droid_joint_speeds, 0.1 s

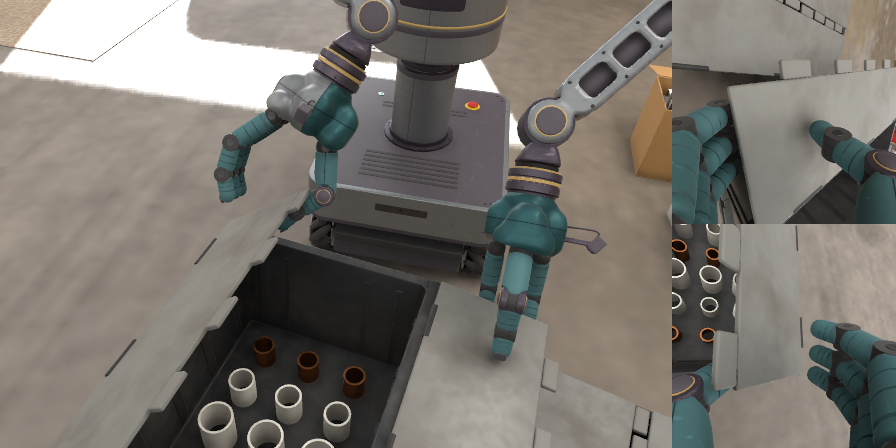R joints 19 78 25 98 50 -68 9, 783 -205 589, 49 -41 -77, -14 -91 40, 70, tips 0 -51 232, 37 47 235, 0 48 235, -37 47 235. L joints 46 94 40 82 20 -37 82, 868 229 463, 65 -2 -76, 75 -12 65, 70, tips 0 50 232, 37 -48 235, 0 -48 235, -37 -48 235. Torso joints 26. Camera 1496 85 1213, -73 -16 -66, -23 97 2

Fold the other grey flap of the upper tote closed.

[-0.29, 0.29, -0.40, -0.20, -0.19, 0.11, -0.97, 0.65, 0.000, 0.000, 0.000, 0.000, 0.000, 0.000, 0.000, 0.000, 0.000, 0.000, 0.000, 0.000, 0.01, 0.04, 0.00, -0.04, -0.03, 0.02, 0.00, 0.65, 0.000, 0.000, 0.000, 0.000, 0.000, 0.000, 0.000, 0.000, 0.000, 0.000, 0.000, 0.000, 0.024]
